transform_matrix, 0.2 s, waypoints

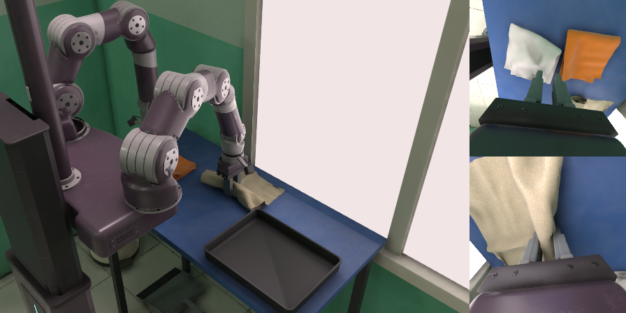R 477 -42 18, 0 0 -100, -100 -1 0, 25. L 336 168 88, 1 0 -100, 100 1 1, 22. Base. Camera -444 -913 1041, 60 56 -58, 69 -72 1
right matrix: 0.008 -1.000 0.004 0.477 -1.000 -0.008 0.004 -0.042 -0.004 -0.004 -1.000 0.018; gripper: 0.025
left matrix: -0.013 1.000 0.007 0.336 1.000 0.013 -0.001 0.168 -0.001 0.007 -1.000 0.088; gripper: 0.022
base: 0.000 0.000 0.000

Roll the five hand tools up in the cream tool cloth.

right matrix: 0.001 -1.000 0.005 0.476 -1.000 -0.001 -0.003 -0.042 0.003 -0.005 -1.000 0.014; gripper: 0.017
left matrix: -0.014 1.000 0.011 0.337 1.000 0.014 0.001 0.168 0.000 0.011 -1.000 0.088
